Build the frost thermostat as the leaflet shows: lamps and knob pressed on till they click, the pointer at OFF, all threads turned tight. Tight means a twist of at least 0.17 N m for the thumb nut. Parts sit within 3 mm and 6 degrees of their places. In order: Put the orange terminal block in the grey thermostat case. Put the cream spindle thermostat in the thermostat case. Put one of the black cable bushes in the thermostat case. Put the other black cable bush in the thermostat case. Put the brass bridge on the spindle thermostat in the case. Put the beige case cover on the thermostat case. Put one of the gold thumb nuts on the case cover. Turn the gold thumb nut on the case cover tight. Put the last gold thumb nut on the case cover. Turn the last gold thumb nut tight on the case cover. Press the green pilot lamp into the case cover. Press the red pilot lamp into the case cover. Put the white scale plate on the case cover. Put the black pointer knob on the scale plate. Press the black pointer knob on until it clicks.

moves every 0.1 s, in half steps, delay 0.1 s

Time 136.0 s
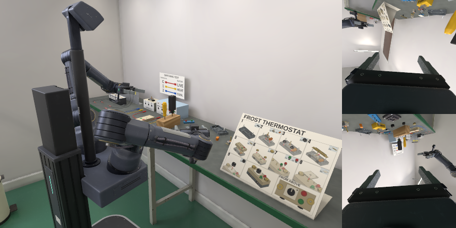C518 R520595486491507599400496491110e457562404 L451581598591507459540513590110e362526574

hold
R500496500 L500494500
R500484500e500486500 L500484500e500486500
R497470500e500470500 L497472500e502470501
R497458500e500458500 L497460500e500460500
R498450499e497454503 L498450499e497458495
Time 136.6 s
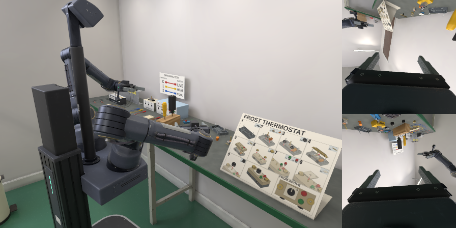C518 R520590486491507599400496491110e457556405 L451575598591507458540513590110e362521574

R500450500e497454503 L499448502e497458495
R500456500e500460500 L499456502e500460500
R499460502e500460500 L500460500e502460501
R497460500e500460500 L498462499e502460501
R498462499e500462500 L498464499e502460501
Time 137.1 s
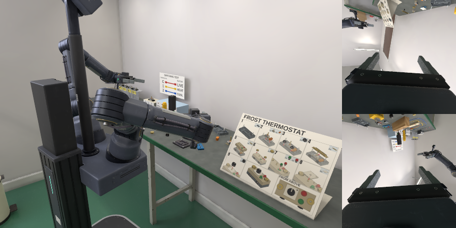C518 R520577486491507599400496491110e457545405 L451562598591507458540513590110e362509573

R500458500e500460500 L497458500e500460500
R500460500e501462498 L499460502e499460502
R497462500e501462498 L499462502e500460503
R497460500e500460500 L498460499e502460501
R500462500e501462498 L498464499e503460503
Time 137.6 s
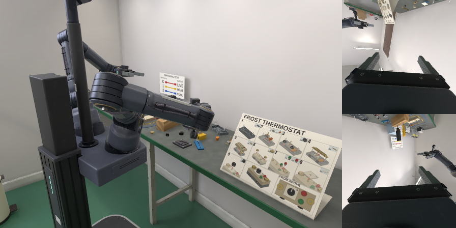C518 R520566486491507599400496491110e457533405 L451551598591507459540513590110e362498573

R500476500e504472495 L500476500e504466508
hold
hold
R497498500
hold
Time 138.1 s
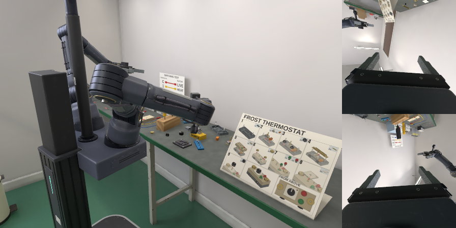C518 R520563486491507599400496491110e457530404 L451548598591507459540514591110e362494575

hold
hold
B503495498
B508488496
B515479493
B520470490
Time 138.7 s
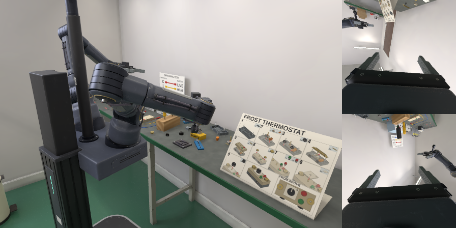C518 R523563485491507599400497492110e462530403 L455548597590507458541513590110e369494574

L506500499 B525463487
B529456485
B532451484
B535447482
B537445481
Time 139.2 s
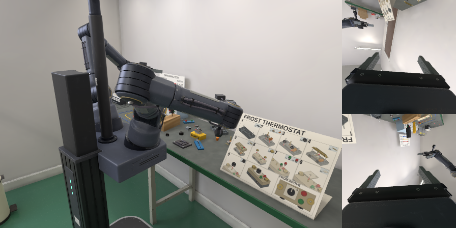C518 R550563475497507600400496497110e485530396 L488548591588507453546513588110e402494572

B537443481
B536445481
B535448482
B532452483
B529455485
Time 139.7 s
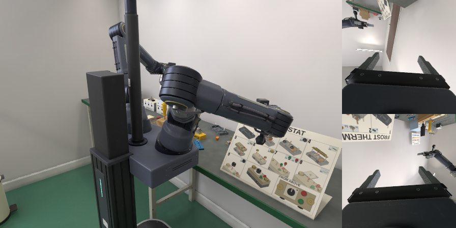C518 R584563459504507600400496504110e513530386 L531548580584507447552514584110e443494567

B526461487
B521469489
B516476491
B510484495
B504494498
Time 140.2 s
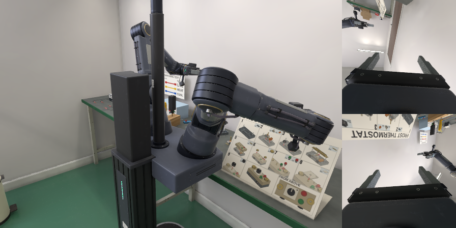C518 R604563449508507599400496508110e527530379 L555548571582507443556514582110e464494563

hold
hold
hold
hold
hold
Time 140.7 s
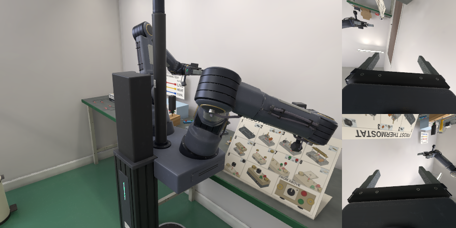C518 R604563449508507599400496509110e527530379 L556548571582507443556513582110e464494563

hold
hold
L507518504506500501495
L516538509515500502489
L520552514530500503500
